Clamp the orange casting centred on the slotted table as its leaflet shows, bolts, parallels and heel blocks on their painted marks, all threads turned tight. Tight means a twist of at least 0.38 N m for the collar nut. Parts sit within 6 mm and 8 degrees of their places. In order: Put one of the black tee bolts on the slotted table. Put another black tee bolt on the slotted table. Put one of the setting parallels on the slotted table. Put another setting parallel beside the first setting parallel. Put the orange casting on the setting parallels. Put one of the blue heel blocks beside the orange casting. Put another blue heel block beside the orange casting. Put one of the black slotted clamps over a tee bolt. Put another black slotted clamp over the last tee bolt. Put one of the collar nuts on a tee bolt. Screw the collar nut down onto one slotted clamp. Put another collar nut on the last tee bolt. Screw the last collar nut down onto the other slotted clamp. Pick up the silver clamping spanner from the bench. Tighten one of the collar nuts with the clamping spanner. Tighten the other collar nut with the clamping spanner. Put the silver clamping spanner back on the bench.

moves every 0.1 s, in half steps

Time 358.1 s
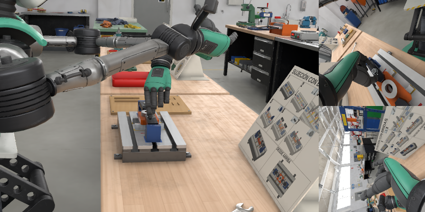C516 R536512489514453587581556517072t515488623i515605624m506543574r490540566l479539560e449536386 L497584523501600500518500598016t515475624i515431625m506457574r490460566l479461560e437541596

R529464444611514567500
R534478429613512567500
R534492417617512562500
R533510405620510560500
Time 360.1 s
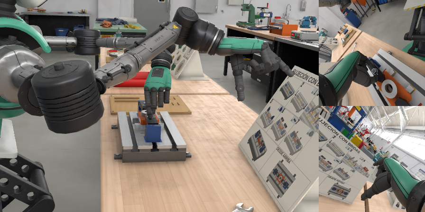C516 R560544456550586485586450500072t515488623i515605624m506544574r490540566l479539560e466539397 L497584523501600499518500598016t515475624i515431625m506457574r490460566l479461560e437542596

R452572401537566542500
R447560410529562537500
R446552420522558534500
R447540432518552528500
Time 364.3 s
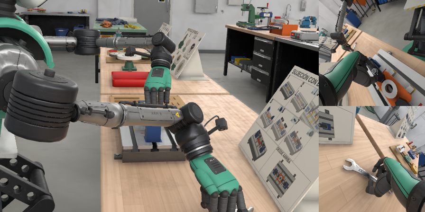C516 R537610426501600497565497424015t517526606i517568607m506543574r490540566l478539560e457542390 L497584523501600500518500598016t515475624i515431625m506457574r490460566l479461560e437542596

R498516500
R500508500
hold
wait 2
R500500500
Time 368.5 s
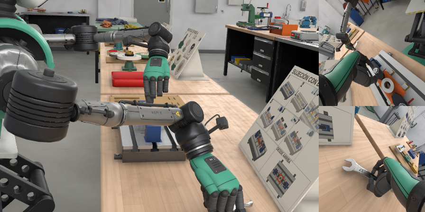C516 R537609426502600498565498424005t518532606i519560608m506544565r490541558l478541552e457541390 L495577527501600500513500599016t515475624i515431625m506457574r490460566l479461560e433539602

R500422502i500496498r499501499 L461478595500462500500e417486581
R500414500 L460486600498460500500e409490576
R499414506500498500500 L458490600498458502500
R498412512500494500500 L460486600500458502500
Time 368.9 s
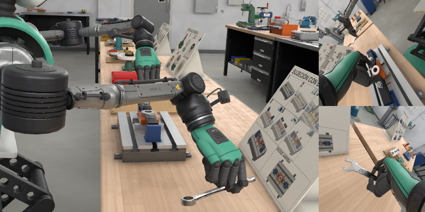C516 R537591426502600498565497424005t517532607i518560608m506544564r490542557l478541551e455538389 L487572548501600499482501598016t515475624i515431625m506457574r490460566l479461560e415537617

R493424527504486500500 L460486600500460502500
R488438548506478497500 L460486600500460500500
R482460567510470497500 L460488600500460500500e401492532
R478478579510464497500 L460488600500460502500
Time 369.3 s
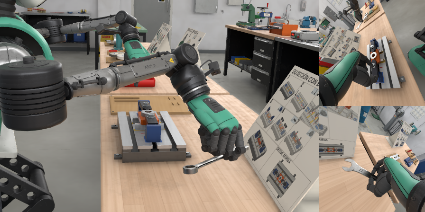C516 R534579435503600502575499434005t517532607i518560608m506544564r489542557l478541551e455537389 L480570568501600500455501589016t515475624i515431625m506457574r490460566l479461560e395536626

R478494581512462497500 L460486602500458502500
R478498585512460497500 L460486600500458502500
R478500583512460497500 L460486600500460500500
R478500585512460497500 L460486600500460500500
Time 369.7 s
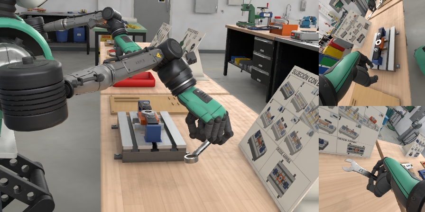C516 R531578450504600509588501453005t517532607i518560608m506544564r489542557l478541551e455537389 L473568586501600500434501575016t515475624i515431625m506457574r490460566l479461560e377536628

R478500583514462496500 L460488600500460502500
R478498583514462496500 L460488600500458502500
R478498583514462496500 L460488600500458502500
R478500583512462497500 L460486600502458500500
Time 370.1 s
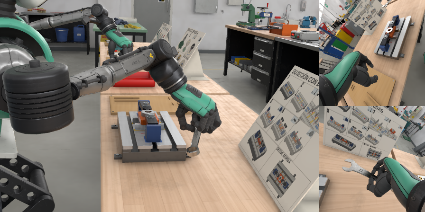C516 R526578469503598519598501482005t517532607i518560608m506544564r489542557l478541551e457538390 L465565609501600500413501550016t515475624i515431625m506457574r490460566l479461560e363536627

R478506583512462497500 L462488597500460500500
R480516583512462497500 L463488593500462500500
R483534573512466497500 L466488583500466502500
R486558552508474497500 L472490568502472502500
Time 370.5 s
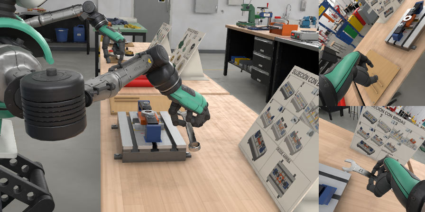C516 R522582486499596526600499508005t517532607i518560608m506544564r489542557l478541551e462542393 L458563628500600500403501525016t515475624i515431625m506457574r490460566l479461560e354536625

R492572529506486499500 L480494551502480500500
R495570511504494500500 L488496534500486500500
R498554500 L492496519500492500500
R500534498
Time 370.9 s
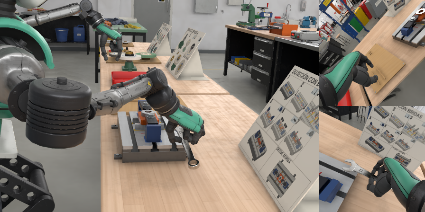C516 R521595490497596529599498515005t517532607i518560608m506544564r489542557l478541551e463545394 L455562635500600500401500514016t515475624i515431625m506457574r490460566l479461560e352536624

R500518498
R500506500
hold
R500500500
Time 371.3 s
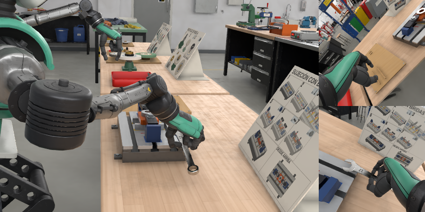C516 R521597490498596529599498515005t517532607i518560608m506544564r489542557l478541551e463546394 L455562636500600500401500514016t515475624i515431625m506457574r490460566l479461560e351536624

hold
hold
hold
R500502500
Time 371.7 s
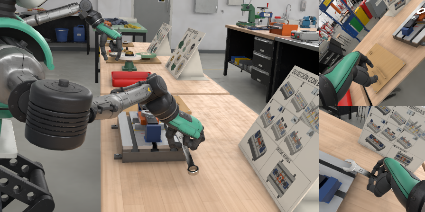C516 R521598490498596529599498515005t517532607i518560608m506544564r489542557l478541551e463546394 L455562636500600500401500514016t515475624i515431625m506457574r490460566l479461560e351536624

R500504500500502498500
R500512500500504498500
R500516500500506498500e504500503
R502518498500506500500
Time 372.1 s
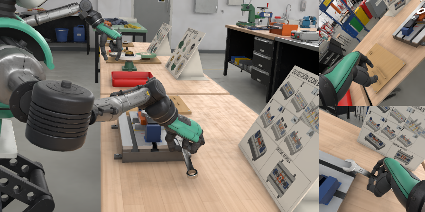C516 R521600490500596529599497512005t517532607i518560608m506544564r489542557l478541551e463547395 L455562636500600500401500514016t515475624i515431625m506457574r490460566l479461560e351536624

R502514500500506498500
R500514500
R500512500498502500500
R500510498
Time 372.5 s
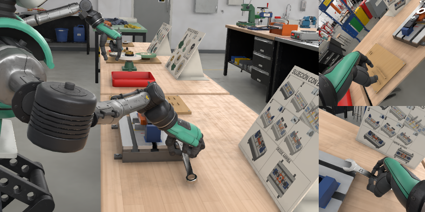C516 R522603490500596528600497509005t517532607i518560608m506544564r489542557l478541551e464547395 L455562636500600500401500514016t515475624i515431625m506457574r490460566l479461560e351536624

R500510500500502500500
R500508500
hold
R500506498
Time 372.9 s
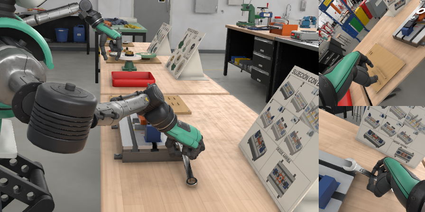C516 R522604490501596529600496509005t517533606i518560608m506544564r489542557l478541551e464548396 L455562636500600500401500514016t515475624i515431625m506457574r490460566l479461560e351536624

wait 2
R500504500
hold
R500500500
hold
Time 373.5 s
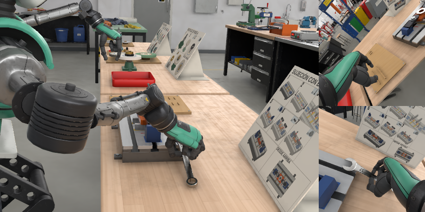C516 R522604490501596529600497509005t518533606i518560608m506544564r489542557l478541551e464548396 L455562636500600500401500514016t515475624i515431625m506457574r490460566l479461560e351536624

hold
hold
R500498500
hold
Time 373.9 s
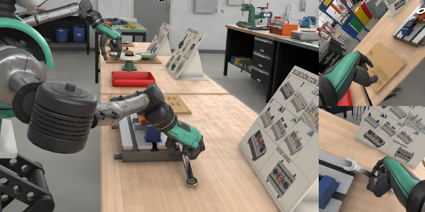C516 R522604490501596528600497509005t518533606i518560608m506544564r489542557l478541551e464548396 L455562636500600500401500514016t515475624i515431625m506457574r490460566l479461560e351536624

hold
hold
R500500500i501497499
Rt500501500i500499500
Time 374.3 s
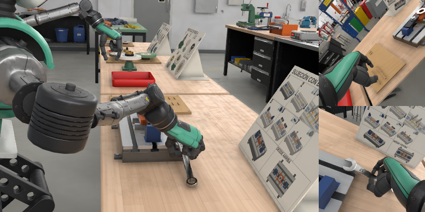C516 R522604490501596529600497509005t517533606i518560608m506544564r489542557l478541551e464548396 L455562636500600500401500514016t515475624i515431625m506457574r490460566l479461560e351536624

Rt500499500i500501500
Rt500498500i500501500
Rt500497500i500502500
Rt500497500i500503500
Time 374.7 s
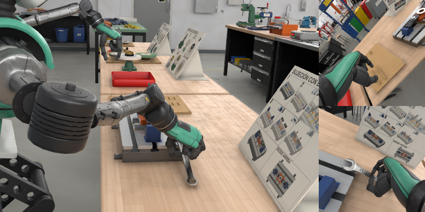C516 R522604490501596528600497509007t517531606i518562608m506544564r489542557l478541551e464548396 L455562636500600500401500514016t515475624i515431625m506457574r490460566l479461560e351536624

Rt500496500i499504500
Ri499504500m500499504r500500503l500499503
Rm500499507r500499504
Rm500499507l501498506
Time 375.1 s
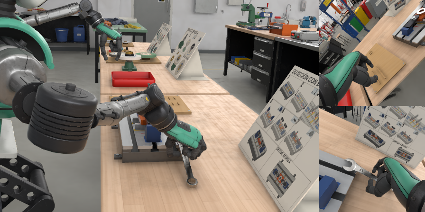C516 R522604490501596528600497509013t517527606i517566608m506543567r490542559l478541553e464548396 L455562636500600500401500514016t515475624i515431625m506457574r490460566l479461560e351536624

Rm500500506r501497504
R500496498500498500500m500500504r501498504l500500503
R499488494500496498500l500500502
R499474490500494498500r500500502l500500502
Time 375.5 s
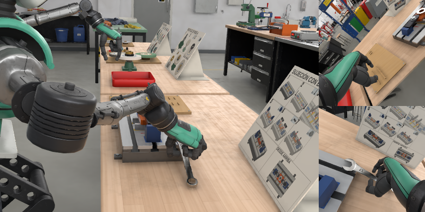C516 R522603489501596528599496510013t517527606i517567608m506543574r491539564l478540558e463547395 L455562636500600500401500514016t515475624i515431625m506457574r490460566l479461560e351536624

R499468488498492496500r500501502
R499472492
R499480494500496498500
hold
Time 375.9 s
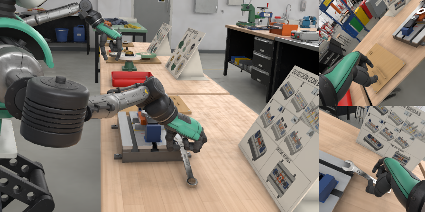C516 R521598488501596527599495514013t517527606i517567608m506543574r491540566l478539559e461544393 L455562636500600500401500514016t515475624i515431625m506457574r490460566l479461560e351536624

hold
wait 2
R500498500t500497506i500505507m499500506
Rt500486515i501517516m498507526
Rt501472517i502531516m498532545
